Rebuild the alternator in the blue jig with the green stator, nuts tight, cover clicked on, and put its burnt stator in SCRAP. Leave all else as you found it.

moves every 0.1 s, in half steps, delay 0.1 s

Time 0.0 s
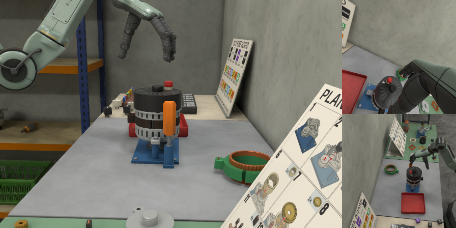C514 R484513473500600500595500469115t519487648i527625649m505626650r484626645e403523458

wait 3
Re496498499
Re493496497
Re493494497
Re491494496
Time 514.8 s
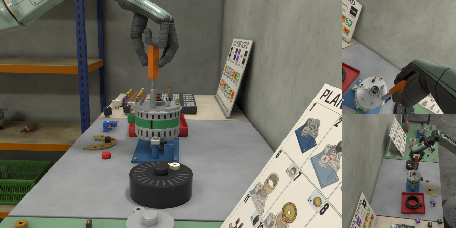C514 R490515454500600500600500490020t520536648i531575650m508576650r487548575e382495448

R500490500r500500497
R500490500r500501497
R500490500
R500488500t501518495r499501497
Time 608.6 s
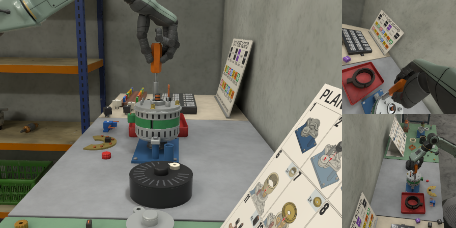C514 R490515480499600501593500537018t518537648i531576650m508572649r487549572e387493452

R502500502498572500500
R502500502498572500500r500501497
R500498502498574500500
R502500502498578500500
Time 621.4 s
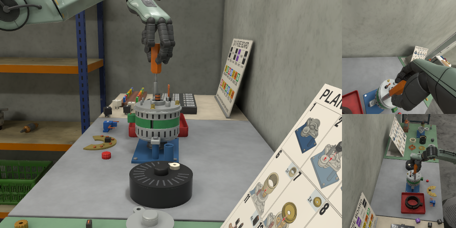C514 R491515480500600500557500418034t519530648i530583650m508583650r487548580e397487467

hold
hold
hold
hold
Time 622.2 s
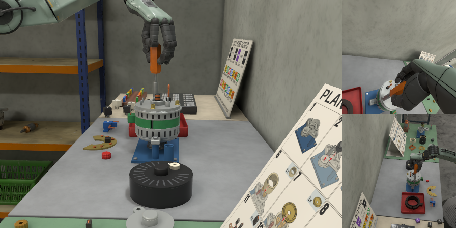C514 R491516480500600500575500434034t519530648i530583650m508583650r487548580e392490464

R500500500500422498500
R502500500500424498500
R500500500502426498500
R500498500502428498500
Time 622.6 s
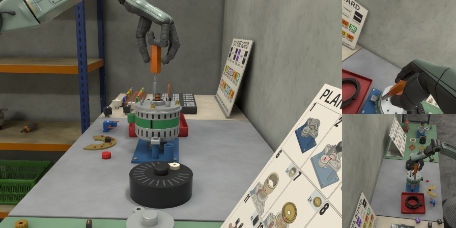C514 R491516480499600499599500486034t519530648i530583650m508583650r487548580e386493456

R500498498502428500500
R500500498502428500500
R500500500502426500500
R502500500500424500500
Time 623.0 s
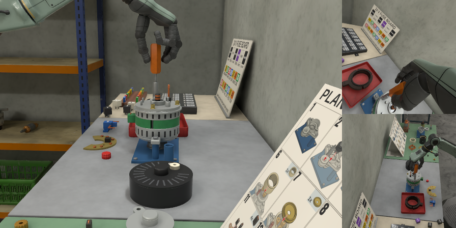C514 R490516480500600500592501540034t519530648i530583650m508583650r487548580e387493452

R502498500500424500500
R500498500502422500500
R500498498502420500500t501502500i500497500m500497500
R500500498502420500500t501506500i500494500m500495500
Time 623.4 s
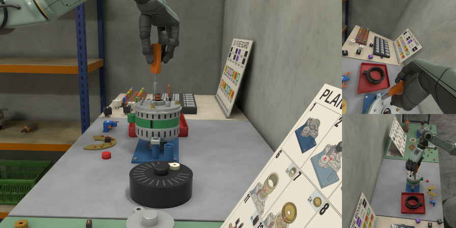C514 R490516480500600499555500584034t519530648i530583650m508583650r487548580e398489449

R502500500502432502500t500509500m500495500
R502498500500462502500t500504500i500494500m500495500
R500498500500500500500t500498500i500499500m500495500
R498500502500542500500t501504499i500496499m500498499
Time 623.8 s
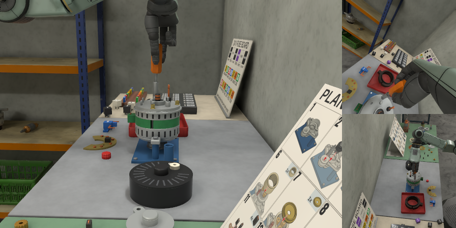C514 R491516480500600500511500599024t519535649i531578651m508577650r487548580e410482448

R496500499500570500500t501513497i499495498m500497498r500500497
R498498500500578500500t502520495i499492498m499495497r500500496
R500498500500580500500i499492497m499493497
R502500502500578500500i499490497m499492497r500500496
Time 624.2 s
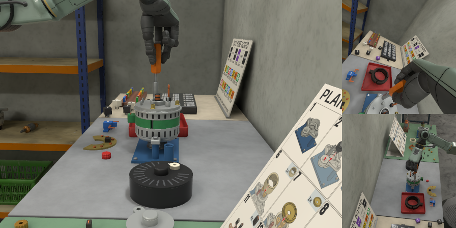C514 R490516480500600500551500586021t519536648i531577650m508576650r487548577e399488448

R500498502500576498500
R498498500498574498500t503517495m500492497r500500497
R500498500498574498500r500501497
R502498502500574500500
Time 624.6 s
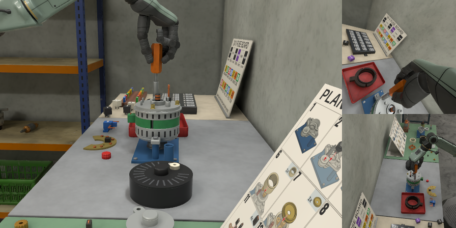C514 R490516480499600500590500543020t519537648i531577650m508575649r487548573e388493451

R502498502500572500500r500501497
R502498502498572500500
R500498502498572500500t503516495r500501498
R500498500498574500500t501508498i499495499m500496499r500501500
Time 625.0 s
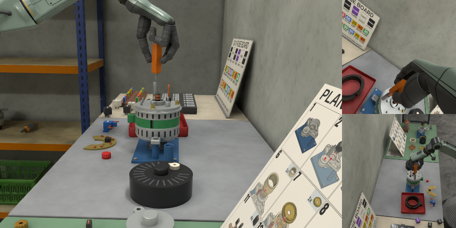C514 R490516480499600501599501489020t519537648i531577650m508576649r487550569e385493456

R502498500498578500500t500499500i500501500m500500501r500500501
R502498502498580500500m500501500
R502500502498580500500i500501500r500499501
R500500502498560500500t501500500i500501500m500501499
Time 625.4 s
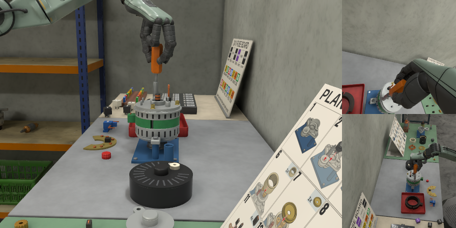C514 R490516480500600501577500436024t518535648i531578650m508577650r487550570e391490463

R500498502498528502500t500499500i500502500m500502500
R500498500500486502500t500495500i500505500m500505500r500500501
R498500498500448502500t501495500i500504500m500505500r500499505
R498500498500428500500r500499507
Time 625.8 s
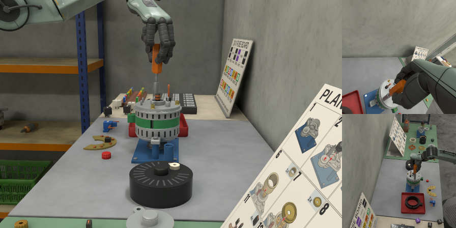C514 R491515480500600500562500421028t518533648i531581650m508580650r487549570e396488466

R498500500500422500500r500499506
R500500500500422500500r500500504
R500500500502424498500
R500500500502426498500r500500502
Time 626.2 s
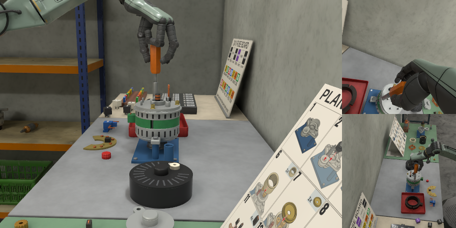C514 R490515480499600499594500466034t519530648i531583650m508583650r487548578e387492459

R500500500500426500500
R500500498500426500500
R500500498502426498500
R500500500502426500500
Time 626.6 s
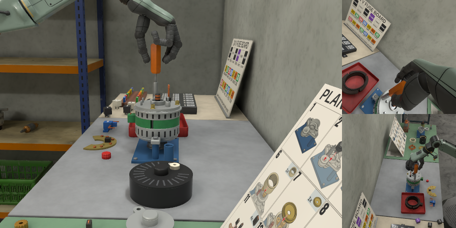C514 R490516480500600499598501522034t519530648i531583650m508583650r487548580e386493453

R500498500502426500500
R502498500502424500500
R502500500502422500500
R502500500500422500500t500501500i499497499m500499500
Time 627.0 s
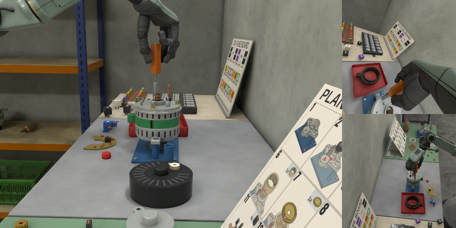C514 R490516480500600500571500571034t519530648i531583650m508583650r487548580e393491449

R500500500500420502500t500504500i499494499m500496500
R500498500502422502500t500508500i500495500m500492500
R500498500502448502500t500509500i500497500m500495500
R500498498500482500500t500499500i500501500m500495500
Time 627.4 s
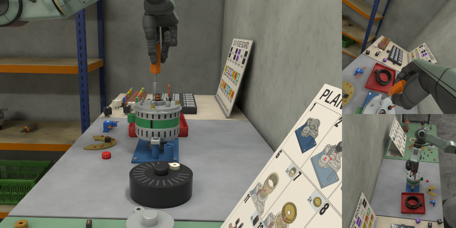C514 R491516480500600500519500598026t519533649i531578650m508579650r487548580e408484448

R498500500500526500500t500501500i500498500m500499500
R498500500500562502500t501508498i499494499m500496499r500500497
R498498500500578500500t502515496i499492498m500494497r500500496
R500500502500580498500t502517495i499491498m500493497
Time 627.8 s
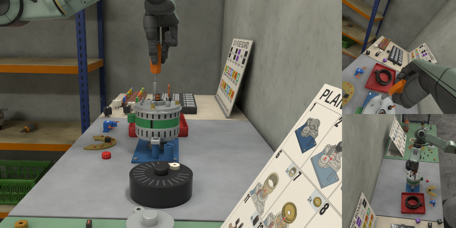C514 R491516480499600500532500595022t519535649i531578650m508575650r487548579e405486448

R500500502500578500500i499491497r500500496
R500500500500576500500t503516495i498490497m499493497
R500500502498576498500r500500497
R500498502498574498500r500501497
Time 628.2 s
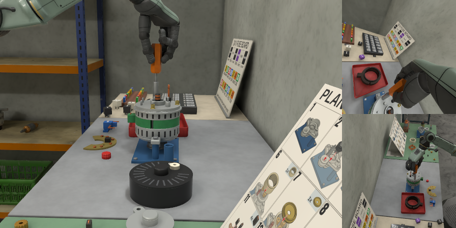C514 R491516480499600500580500560019t518538648i531577650m508574649r487548574e391492450

R500498502500572500500
R500498500500572500500i499490497m500494498r500501497
R500498500498572500500
R502498502498574500500t504515496r500501498
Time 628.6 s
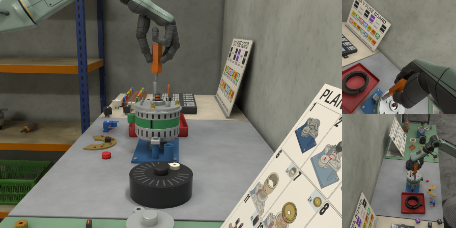C514 R490516480499600501600501509019t518538648i531577650m508573649r487549571e385494454

R502500502498574500500
R500500502498576500500r499501498
R500498502498578500500t503510498i499493499m500496499r500501499
R502498502498580500500t501502500i500498500m500499500r500500501
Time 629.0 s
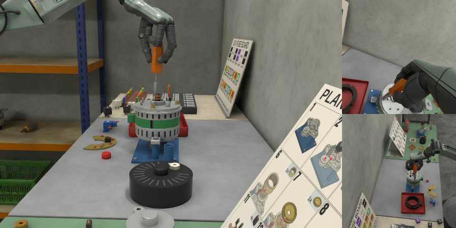C514 R490516480500600501589500454019t518538648i531577650m508573649r487550568e388492460

R502498500498570502500t500499500i500501500m500501500
R500500500500540502500r500499501
Ri500501499m500501499
R498498500t500500499i500501500m500501500
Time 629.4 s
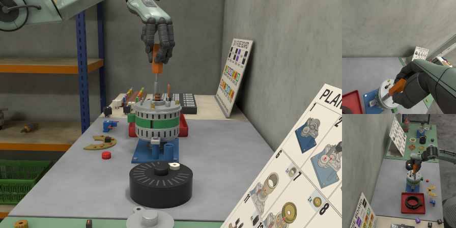C514 R491516480500600500558500418022t518535648i531578650m508574649r487550569e396487467

Rt500497500i500504500m500504500
Rt501494500i500505500m500507500r500499504
Ri500503500m500506501r500499507
Rm500504501r500499507
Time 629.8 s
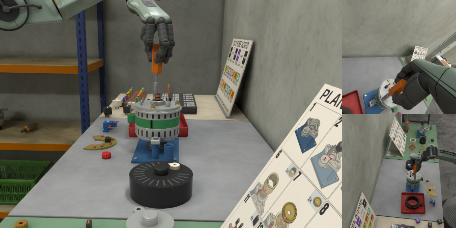C514 R490515480500600500557500418029t518533648i531582650m508579649r487550570e397487467

Rr500499506
hold
Rt501500501r500500502
hold
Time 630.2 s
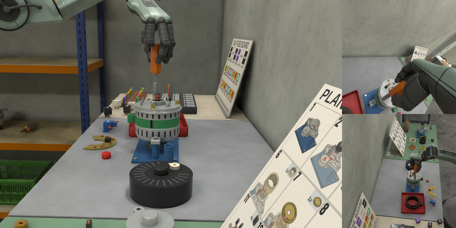C514 R490515480500600500557500418034t519530648i531583650m508582650r487548579e397487467

hold
Rr500500501
hold
hold
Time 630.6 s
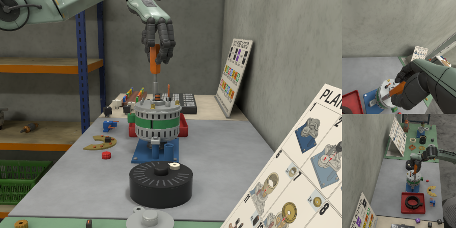C514 R491515480500600500557500418034t520530649i531583650m508582650r487548579e397487467

hold
hold
hold
hold
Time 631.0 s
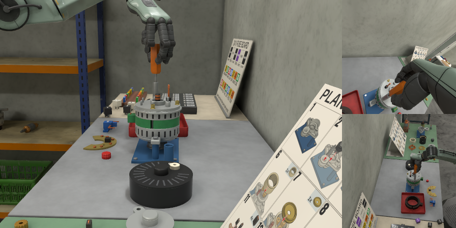C514 R491515480500600500557500418034t520530649i531583650m508582650r487548580e397487467

hold
hold
hold
hold
